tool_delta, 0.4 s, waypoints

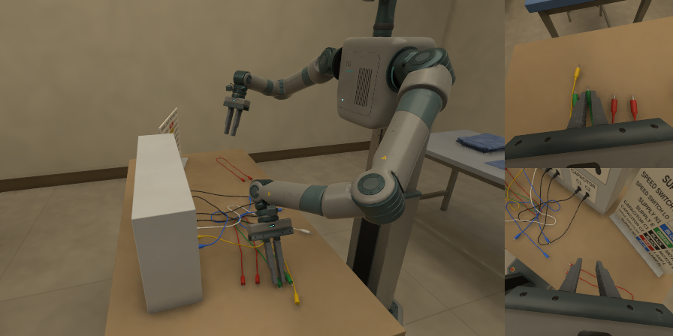R -103 401 1358, -23 94 -26, -74 0 67, 34. L 82 630 652, 17 82 -55, -96 0 -29, 11. Base. Camera 646, 0 40 92, 100 -1 0

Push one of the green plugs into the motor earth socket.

R500500500 L524504459495500508489 B500500500
